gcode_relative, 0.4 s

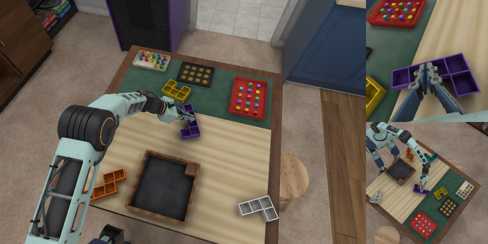R 730 -61 60, 40 -59 -71, -83 -56 0, 2. Base. Camera 246 -202 896, 47 17 -87, 36 -93 1

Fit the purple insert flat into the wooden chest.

G91 G1 X-41.2 Y-11.2 Z57.0 A0.4 B-0.1 C-3.1 S0.0
